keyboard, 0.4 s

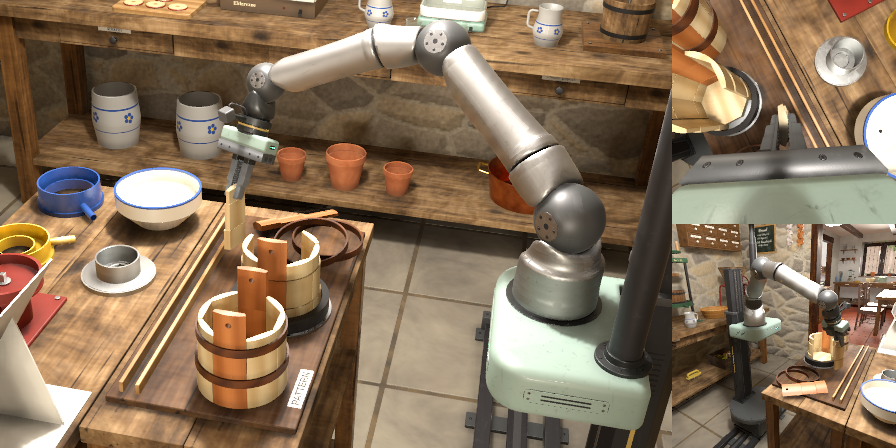R -165 856 1582, -25 89 -38, -83 0 56, 11. Base. Camera 1042, 2 50 86, 100 -4 0

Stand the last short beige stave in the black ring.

> d36 r15 s54 e14 x11
